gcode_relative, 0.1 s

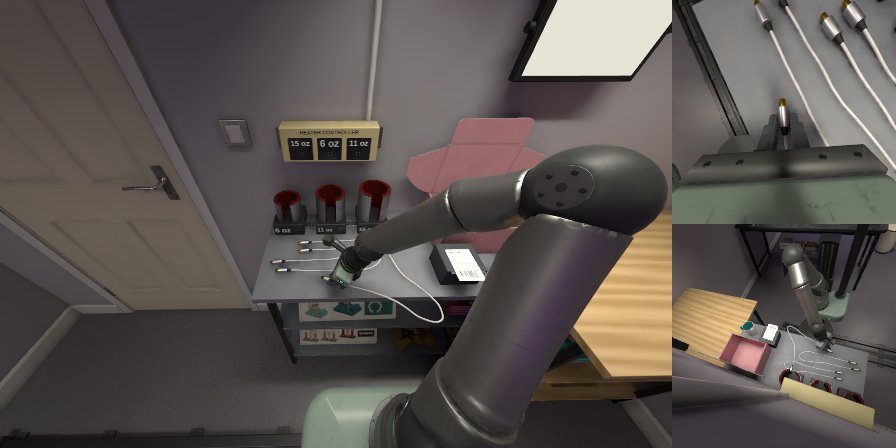R 411 157 867, 17 43 -89, 93 -36 0, 16. Base. Head -1 43. Camera 15 149 1471, 73 -1 -68, -1 -100 0

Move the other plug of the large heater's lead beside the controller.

G91 G1 X0.0 Y0.0 Z4.1 A0.0 B0.0 C0.0 S0.0
